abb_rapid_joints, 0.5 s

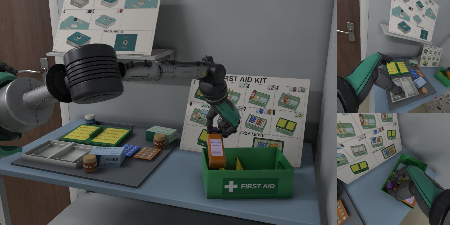R joints 56 124 -60 87 117 -51 51, 355 -690 158, 33 39 -86, 29 -91 -30, 17, tips 14 31 123, 23 64 125, 6 62 125, -10 43 56, -22 42 51. L joints 55 40 -15 133 75 -75 72, 438 34 289, -10 -83 -55, -98 17 -7, 96, tips 15 12 123, 21 -106 124, 4 -106 125, -13 -107 122, -28 -104 102. Torso joints 168. Base. Camera -598 -711 507, 94 16 -29, 16 -99 -1
T_ROB_R: MoveAbsJ [56.5,124.3,-60.2,87.5,117.3,-51.2,50.9], vmax, fine, tool0;
T_ROB_R: g_MoveTo 16.6;
T_ROB_R: Set_thumb [14.1,31.4,123.4];
T_ROB_R: Set_index [23.2,63.7,124.8];
T_ROB_R: Set_middle [6.0,62.3,125.1];
T_ROB_R: Set_ring [-10.2,43.5,55.6];
T_ROB_R: Set_little [-22.1,42.2,50.6];
T_ROB_L: MoveAbsJ [54.7,39.6,-14.7,133.4,74.9,-74.8,71.8], vmax, fine, tool0;
T_ROB_L: g_MoveTo 96.0;
T_ROB_L: Set_thumb [15.0,12.0,123.1];
T_ROB_L: Set_index [21.1,-105.6,124.2];
T_ROB_L: Set_middle [4.0,-106.2,125.3];
T_ROB_L: Set_ring [-12.6,-106.9,121.5];
T_ROB_L: Set_little [-28.1,-104.4,102.2];
Set_torso [167.6];
Set_base [0.0,0.0,0.0];

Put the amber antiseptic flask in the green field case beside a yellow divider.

T_ROB_R: MoveAbsJ [56.9,122.4,-66.4,89.3,115.6,-44.4,51.0], vmax, fine, tool0;
T_ROB_R: g_MoveTo 2.0;
T_ROB_R: Set_thumb [18.9,63.7,108.8];
T_ROB_R: Set_index [21.0,47.4,119.0];
T_ROB_R: Set_middle [5.2,45.6,117.1];
T_ROB_R: Set_ring [-10.3,43.7,55.4];
T_ROB_R: Set_little [-21.5,41.7,51.0];
T_ROB_L: MoveAbsJ [54.6,39.7,-14.6,133.4,75.0,-74.8,71.8], vmax, fine, tool0;
